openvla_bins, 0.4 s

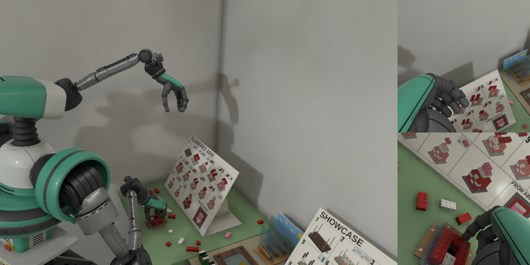R -179 362 1333, -3 91 40, 87 -17 46, 27, tips 14 19 124, 15 77 125, 7 45 63, -10 43 56, -22 41 51. L -91 -91 1203, 2 100 4, -91 3 -42, 45, tips 15 -17 124, 21 -77 125, 4 -77 125, -13 -77 122, -28 -80 109. Base. Camera 878, 3 -92 -38

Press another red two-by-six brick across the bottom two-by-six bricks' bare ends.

131 127 129 128 128 128 69 127 119 129 127 138 129 128 128 128 128 128 128 128 128 128 128 128 128 128 128 128 120 128 128 128 128 128 128 128 128 128 128 128 128 128 128 128 128 128 128
